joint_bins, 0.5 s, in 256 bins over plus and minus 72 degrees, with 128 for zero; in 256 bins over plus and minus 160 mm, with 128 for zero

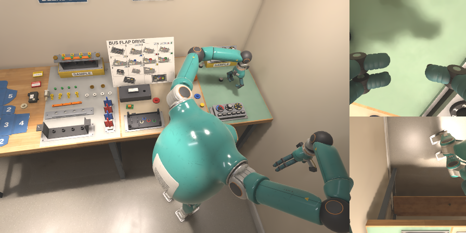R joints 3 132 20 126 -49 75 62, 290 -301 245, 0 0 -100, -93 36 0, 126, tips 0 -75 146, 12 74 147, -12 74 147. L joints 81 60 -69 79 -90 88 -57, 539 288 85, -1 1 -100, -4 -100 -1, 36, tips 0 27 130, 12 -26 131, -12 -26 130. Torso joints 484. Base. Camera -451 -279 1217, 37 41 -83, 82 -57 8

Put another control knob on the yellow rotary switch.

128 128 128 128 128 128 128 255 128 128 128 128 128 128 128 128 128 120 133 128 110 128 122 104 74 128 128 128 128 128 128 128 128 128 128 128 128 128
